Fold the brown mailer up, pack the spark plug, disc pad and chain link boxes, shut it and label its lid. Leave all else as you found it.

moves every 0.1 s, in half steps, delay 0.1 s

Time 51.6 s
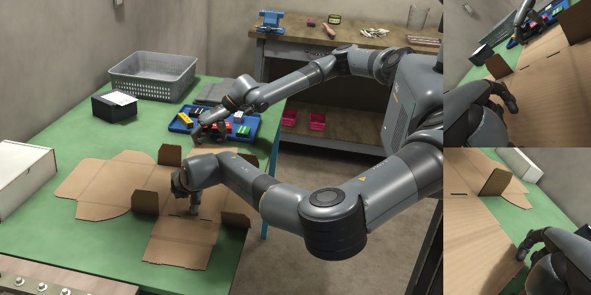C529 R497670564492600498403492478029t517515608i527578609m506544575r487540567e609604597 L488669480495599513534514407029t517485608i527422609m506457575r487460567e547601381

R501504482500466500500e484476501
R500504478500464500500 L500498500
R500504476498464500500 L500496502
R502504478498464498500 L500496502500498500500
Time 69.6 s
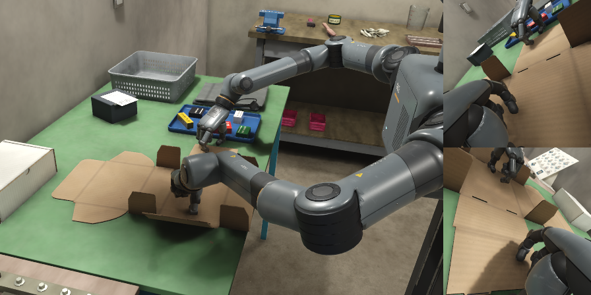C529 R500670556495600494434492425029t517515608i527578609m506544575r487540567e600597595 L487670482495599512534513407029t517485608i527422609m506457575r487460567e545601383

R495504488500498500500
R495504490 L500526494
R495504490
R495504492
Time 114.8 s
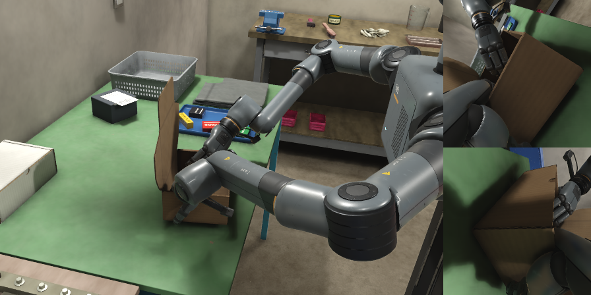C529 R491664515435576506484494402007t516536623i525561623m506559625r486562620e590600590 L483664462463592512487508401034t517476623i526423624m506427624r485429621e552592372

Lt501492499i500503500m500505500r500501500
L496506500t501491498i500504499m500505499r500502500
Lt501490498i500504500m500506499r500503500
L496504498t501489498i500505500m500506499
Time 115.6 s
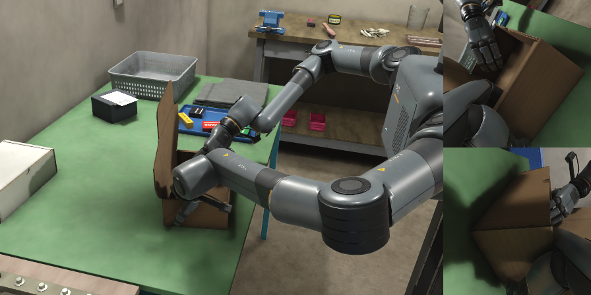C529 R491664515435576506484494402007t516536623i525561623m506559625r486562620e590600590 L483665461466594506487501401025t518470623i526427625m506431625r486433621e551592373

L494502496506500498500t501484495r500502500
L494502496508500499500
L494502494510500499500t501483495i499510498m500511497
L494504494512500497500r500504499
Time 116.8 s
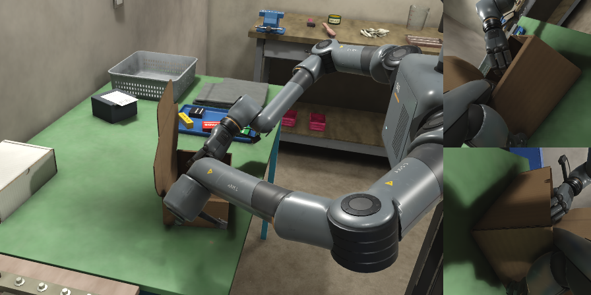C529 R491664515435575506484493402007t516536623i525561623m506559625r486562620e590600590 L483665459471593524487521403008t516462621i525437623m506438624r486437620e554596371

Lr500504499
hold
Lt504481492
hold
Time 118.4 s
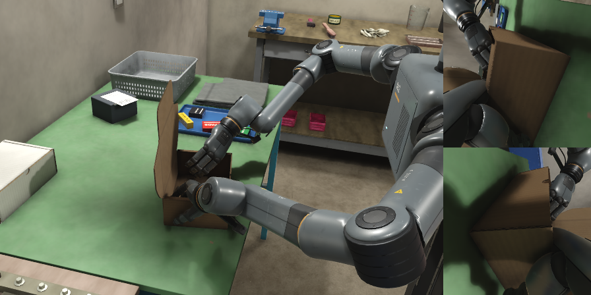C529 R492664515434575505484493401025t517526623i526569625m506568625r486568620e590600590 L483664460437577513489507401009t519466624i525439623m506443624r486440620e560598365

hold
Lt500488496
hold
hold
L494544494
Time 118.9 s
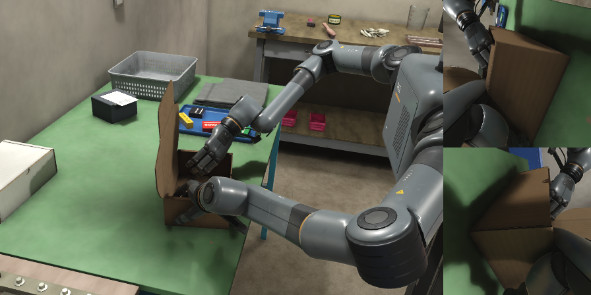C529 R492664515434575505484493401024t517527623i525567624m506567624r486568621e590600590 L484664461438578512490507401009t518466623i525439623m506443624r486440620e560598365

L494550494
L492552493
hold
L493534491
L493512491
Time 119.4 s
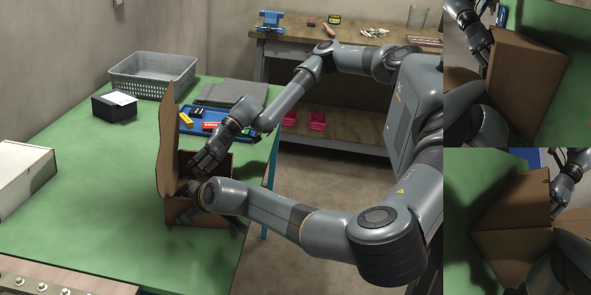C529 R492664516434575505484493401024t517527623i525567624m506567624r486568621e590600590 L484664461439578512490508401009t517466623i525439623m506443624r486440620e560598365

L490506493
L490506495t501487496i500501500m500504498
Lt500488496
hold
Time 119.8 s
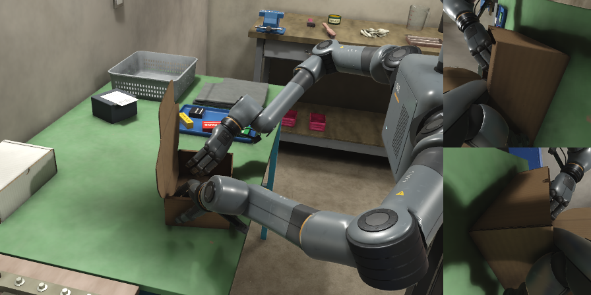C529 R492664515434575505485493401024t517527623i525567624m506567624r486568621e591600591 L484664460437577512489506401008t518465623i525439623m506442624r486440620e561599365

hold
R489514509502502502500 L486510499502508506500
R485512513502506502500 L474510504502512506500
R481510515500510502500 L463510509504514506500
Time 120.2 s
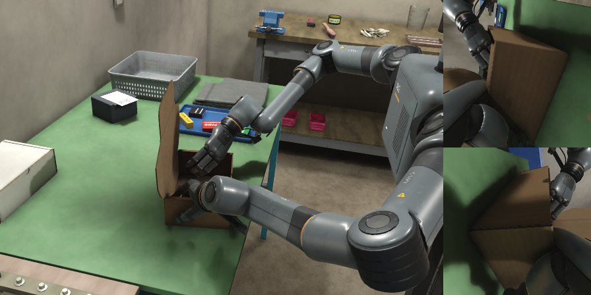C529 R492664516434575505484493402024t517527623i525567624m506567624r486568621e591601590 L483663460436576512488506401007t518465623i525440623m506442624r486440620e561599365

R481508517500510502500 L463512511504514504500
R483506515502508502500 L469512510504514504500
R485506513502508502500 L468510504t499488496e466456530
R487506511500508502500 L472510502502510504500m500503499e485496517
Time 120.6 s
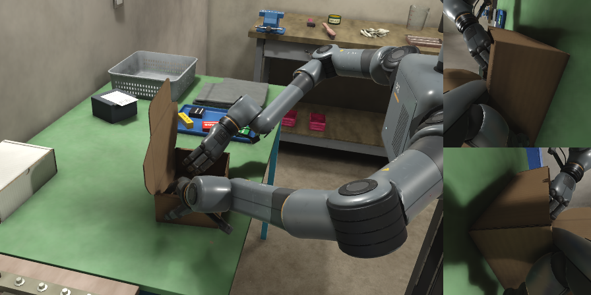C529 R489664518434575511476493403024t517527623i525567624m506567624r486568621e591605590 L476663463437576517480506402007t518465623i525440623m506443624r486440620e551586373

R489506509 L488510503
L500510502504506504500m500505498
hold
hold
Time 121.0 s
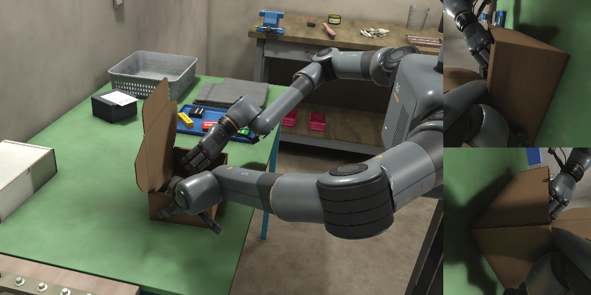C529 R488663518435575513473493404024t517527623i525567624m506567624r486568621e592606589 L473663463437575519478506403007t518464623i525440623m506442624r486440620e550586374

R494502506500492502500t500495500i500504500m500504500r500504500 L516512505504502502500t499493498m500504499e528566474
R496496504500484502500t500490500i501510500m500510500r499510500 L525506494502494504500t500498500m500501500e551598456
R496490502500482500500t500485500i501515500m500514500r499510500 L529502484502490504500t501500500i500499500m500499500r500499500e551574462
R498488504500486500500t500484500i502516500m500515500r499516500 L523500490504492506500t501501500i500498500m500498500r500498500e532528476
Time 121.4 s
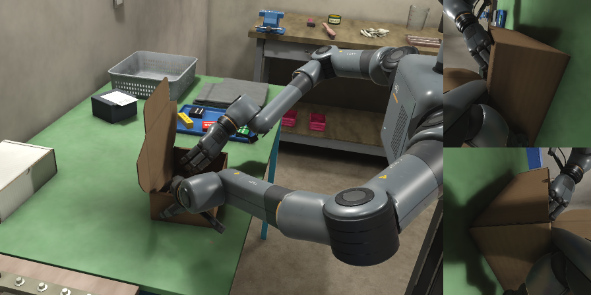C529 R488663518434574509478493403032t517522623i526571625m506571624r485572621e591603590 L475663463437576517481506402008t517465623i525440623m506442625r486440620e555597370

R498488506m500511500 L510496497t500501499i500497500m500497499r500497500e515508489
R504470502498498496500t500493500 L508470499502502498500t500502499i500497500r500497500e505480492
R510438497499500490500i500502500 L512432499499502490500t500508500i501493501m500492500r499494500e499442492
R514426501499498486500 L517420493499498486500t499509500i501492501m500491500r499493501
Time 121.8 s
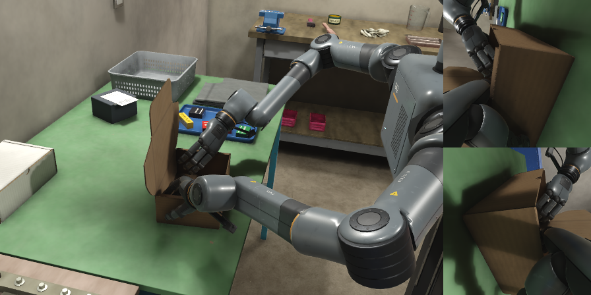C529 R488659518434575505484493401063t517507623i527586625m506587624r484587621e589594591 L478660462436576515485507401012t518467623i525437623m506439624r486438620e559598366

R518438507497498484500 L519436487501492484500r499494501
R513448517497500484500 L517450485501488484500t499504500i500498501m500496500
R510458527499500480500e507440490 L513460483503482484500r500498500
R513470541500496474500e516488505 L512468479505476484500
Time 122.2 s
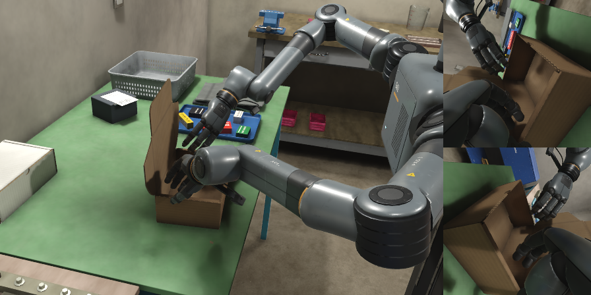C529 R491646520443582503485493401065t516506623i527587625m506587624r484587621e588570588 L482646459445582512491509401029t517476623i526429624m506430624r485431621e561587364

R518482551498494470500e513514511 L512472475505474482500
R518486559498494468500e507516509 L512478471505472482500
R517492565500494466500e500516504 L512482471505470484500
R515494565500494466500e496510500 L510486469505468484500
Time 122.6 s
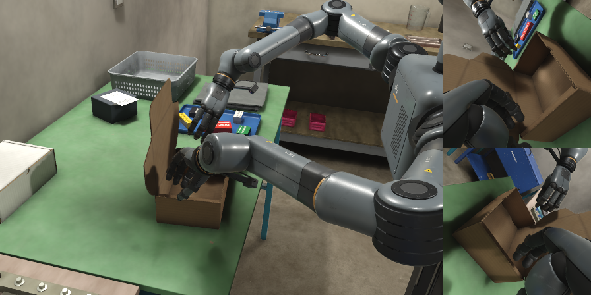C529 R496641533463593501487496401065t516506623i527587625m506587624r484587621e591570590 L486639453455589505515513402030t517476623i526430625m506430624r485430621e567582359

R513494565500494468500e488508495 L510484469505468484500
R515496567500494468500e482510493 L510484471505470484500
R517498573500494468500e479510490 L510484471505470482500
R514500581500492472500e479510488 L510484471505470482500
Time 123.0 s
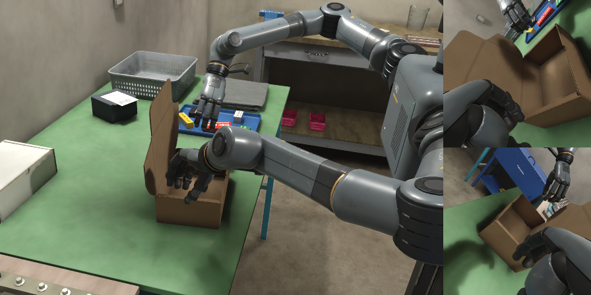C529 R500639547486599500492499400065t517506623i527587625m506587624r484587621e588572589 L488636446466594499539513409030t517476623i526430625m506430624r485430621e572578357

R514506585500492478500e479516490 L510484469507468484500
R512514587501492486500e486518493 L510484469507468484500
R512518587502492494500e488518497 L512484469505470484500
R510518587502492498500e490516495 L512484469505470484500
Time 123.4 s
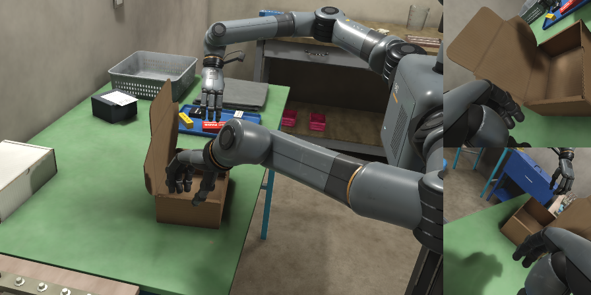C529 R502641564499600499498499400065t516506623i527587625m506587624r484587621e585574588 L491633440477597497559512420030t517476623i526430625m506430624r485430621e576575356

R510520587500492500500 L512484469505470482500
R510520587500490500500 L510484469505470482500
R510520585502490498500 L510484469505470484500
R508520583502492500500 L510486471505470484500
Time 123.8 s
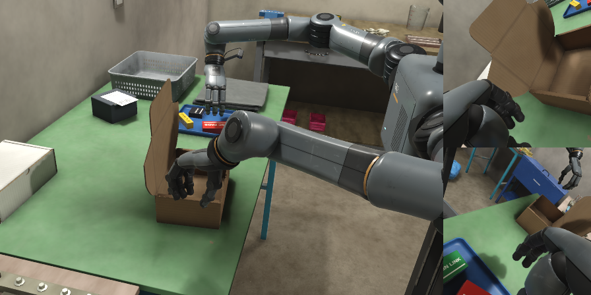C529 R505645586500600499506499400065t516506623i527587625m506587624r484587621e581581585 L494629432492600498579505439030t517476623i526430625m506430624r485430621e581570354

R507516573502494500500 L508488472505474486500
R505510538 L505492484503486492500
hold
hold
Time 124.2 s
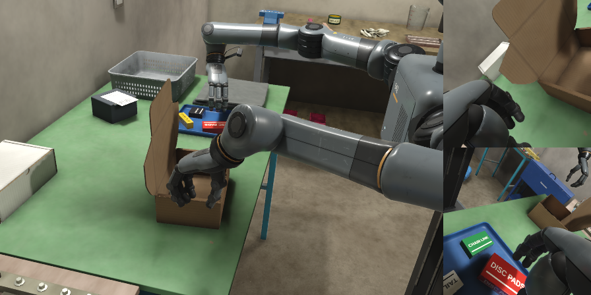C529 R506648597500600499509499400065t516506623i527587625m506587624r484587621e575585580 L496627427500600500587500452030t517476623i526430625m506430624r485430621e583568354

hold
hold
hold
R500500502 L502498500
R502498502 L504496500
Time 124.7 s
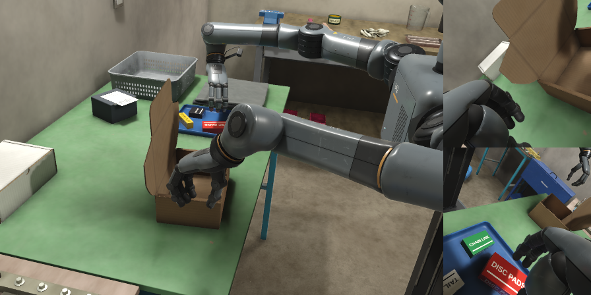C529 R506648597500600500509500400065t516506623i527587625m506587624r484587621e575585580 L496627427500600500587500451030t517476623i526430625m506430624r485430621e583568354

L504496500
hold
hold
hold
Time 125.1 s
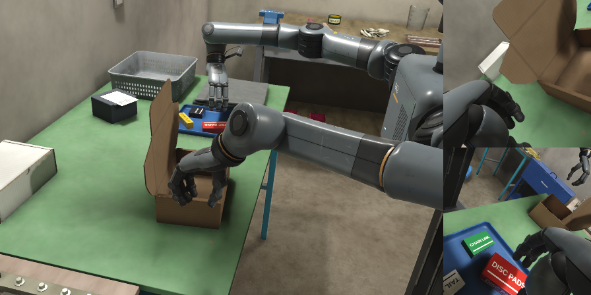C529 R506648598500600500509500400065t516506623i527587625m506587624r484587621e575585580 L497626428500600500587500451030t517476623i526430625m506430624r485430621e584567354

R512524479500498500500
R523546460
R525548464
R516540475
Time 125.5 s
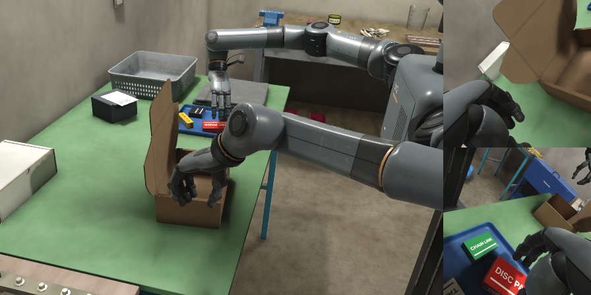C529 R510655592500600500510500401065t516506623i527587625m506587624r484587621e583585587 L497626428500600500587500451030t517476623i526430625m506430624r485430621e584567354

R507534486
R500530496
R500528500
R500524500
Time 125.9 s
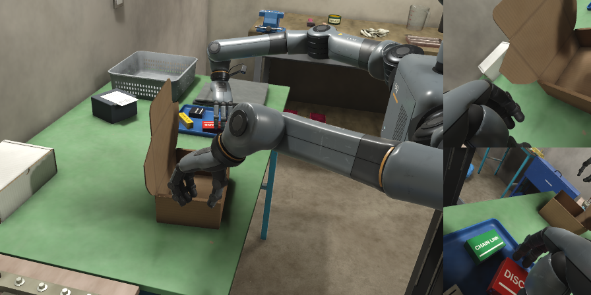C529 R510662590500600500510500401065t516506623i527587625m506587624r484587621e583588587 L496626427500600500587500451030t517476623i526430625m506430624r485430621e584567354

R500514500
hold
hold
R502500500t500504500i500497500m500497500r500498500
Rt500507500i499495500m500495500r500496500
